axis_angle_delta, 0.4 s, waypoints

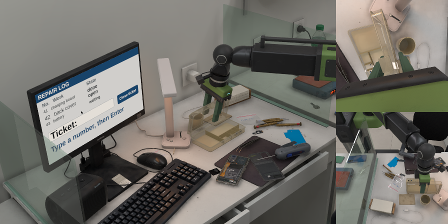R 441 -646 73, 5 -21 -98, 1 -98 21, 40. Camera 1571 524 1010, -54 -68 -49, -76 65 -5

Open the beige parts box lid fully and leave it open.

position: -0.3 0.1 -0.6; rotation: 0.97 0.23 -0.12 11.9; gripper: 2.8
